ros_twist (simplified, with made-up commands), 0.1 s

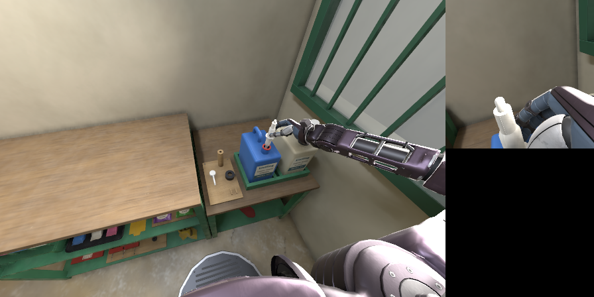R 498 -319 340, 41 68 -61, 86 -51 1, 16, tips 12 25 104, 20 54 105, 5 54 105, -8 35 47, -18 35 43. Base. Head -14 49. Camera 126 -23 735, 64 -16 -75, -25 -97 0

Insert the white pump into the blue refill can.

twist: {linear: {x: -0.002, y: -0.007, z: -0.113}, angular: {x: 0.00, y: 0.00, z: 0.00}}
gripper: {position: 0.002}
thumb: {thumb_x: 0.000, thumb_y: 0.000, thumb_z: 0.000}
index: {index_x: 0.000, index_y: 0.000, index_z: 0.000}
middle: {middle_x: 0.000, middle_y: 0.000, middle_z: 0.000}
ring: {ring_x: 0.000, ring_y: 0.000, ring_z: 0.000}
little: {little_x: 0.000, little_y: 0.000, little_z: 0.000}
cmd_vel: {linear: {x: 0.000, y: 0.000}, angular: {z: 0.00}}
head: {pan: 0.00, tilt: 0.00}
